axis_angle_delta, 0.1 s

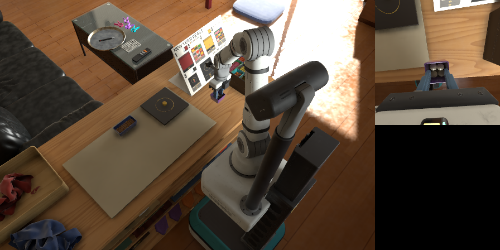R 402 -184 172, 1 0 -100, 2 -100 0, 34. Base. Camera -212 643 1308, 42 -41 -81, -70 -71 0

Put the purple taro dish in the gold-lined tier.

position: 0.3 -5.9 -0.1; rotation: -0.98 0.18 -0.02 0.5; gripper: 3.8
